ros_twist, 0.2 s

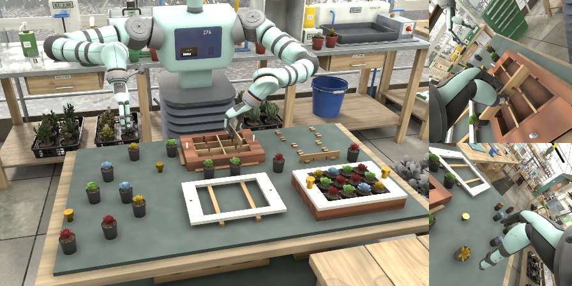R 498 -303 174, 0 0 -100, 100 0 0, 81, tips 13 -10 103, 18 89 104, 3 90 105. L 500 44 90, -1 0 -100, 0 100 0, 0, tips 14 -33 104, 17 -46 105, 3 -45 106. Base. Camera 1616 -262 699, -85 18 -49, 21 98 0

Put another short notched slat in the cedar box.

right_twist: {linear: {x: 0.000, y: 0.002, z: 0.001}, angular: {x: 0.00, y: 0.00, z: 0.00}}
right_gripper: {position: 0.081}
right_thumb: {thumb_x: 0.000, thumb_y: 0.000, thumb_z: 0.000}
right_index: {index_x: 0.000, index_y: 0.000, index_z: 0.000}
right_middle: {middle_x: 0.000, middle_y: 0.000, middle_z: 0.000}
left_twist: {linear: {x: -0.004, y: 0.001, z: -0.051}, angular: {x: 0.00, y: 0.00, z: -0.02}}
left_gripper: {position: 0.000}
left_thumb: {thumb_x: 0.000, thumb_y: 0.000, thumb_z: 0.000}
left_index: {index_x: 0.000, index_y: 0.000, index_z: 0.000}
left_middle: {middle_x: 0.000, middle_y: 0.000, middle_z: 0.000}
cmd_vel: {linear: {x: 0.000, y: 0.000}, angular: {z: 0.00}}
